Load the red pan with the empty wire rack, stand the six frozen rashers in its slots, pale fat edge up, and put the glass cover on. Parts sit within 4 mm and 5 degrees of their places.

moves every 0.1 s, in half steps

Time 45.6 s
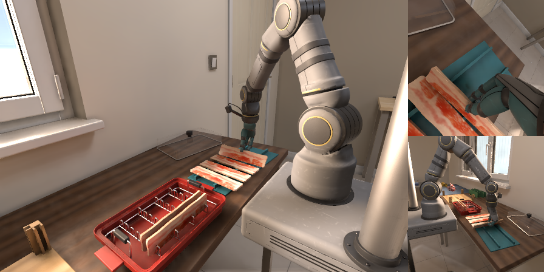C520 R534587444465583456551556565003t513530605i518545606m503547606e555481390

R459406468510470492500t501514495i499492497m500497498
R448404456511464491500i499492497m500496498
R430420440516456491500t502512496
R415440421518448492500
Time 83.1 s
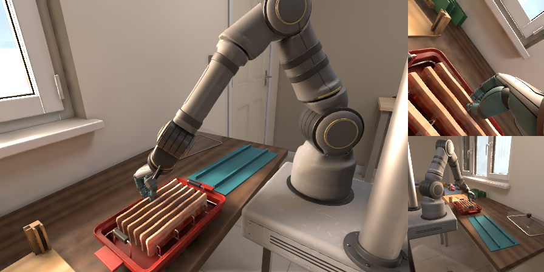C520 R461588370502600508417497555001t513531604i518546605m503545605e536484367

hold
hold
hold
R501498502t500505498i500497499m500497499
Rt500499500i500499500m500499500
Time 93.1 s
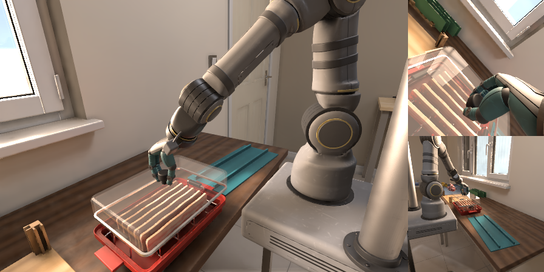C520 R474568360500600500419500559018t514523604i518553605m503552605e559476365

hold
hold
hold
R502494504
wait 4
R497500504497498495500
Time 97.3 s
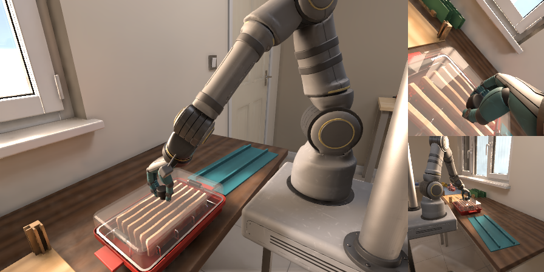C520 R471580362502600500419501559023t513519605i518555605m504555605e547479368

R501472502t499485499i500518500m500518499
R499440503t499484500i500520500m500520500
R496408502t500483500i500519500m500519500
R489384501t500483499i500516500m500517500
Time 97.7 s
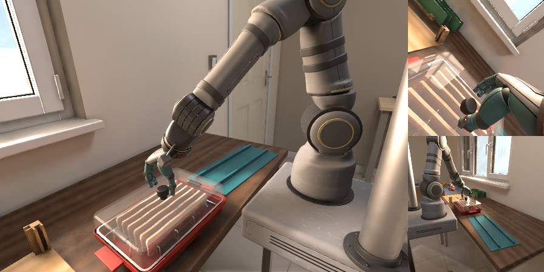C520 R471573363502600501420501559060t513503605i518576605m504575605e553477367

R482372501t500486499m500514500
R472370499i500508499
R465376499
R468398500
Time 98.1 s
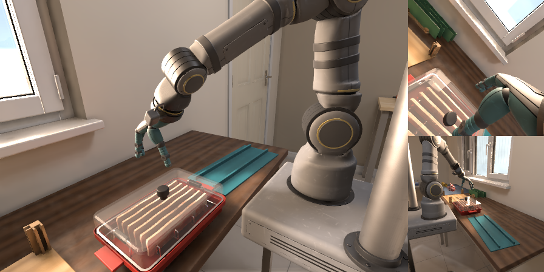C520 R468553362502600501420501559081t513490603i518588605m504589605e560476365

R475426500
R485456502
R492478502
hold
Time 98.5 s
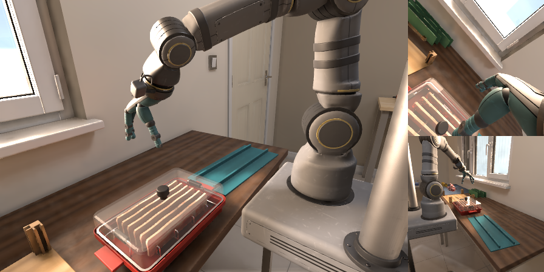C520 R464543362502600501419501559081t513490603i518588605m504589605e560476365

hold
hold
hold
hold
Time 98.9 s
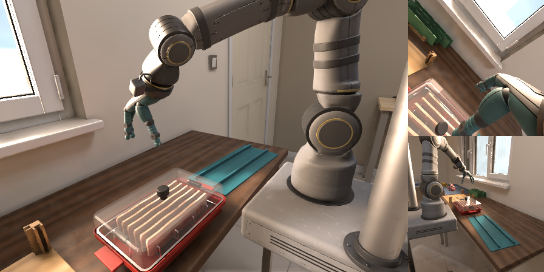C520 R464543362502600501419501559081t513490603i518588605m504589605e560476365

hold
hold
hold
hold
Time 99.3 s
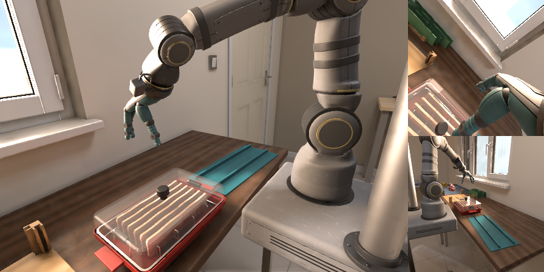C520 R464543362502600501419501559081t513490603i518588605m504589605e560476365

hold
hold
hold
hold
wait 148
done
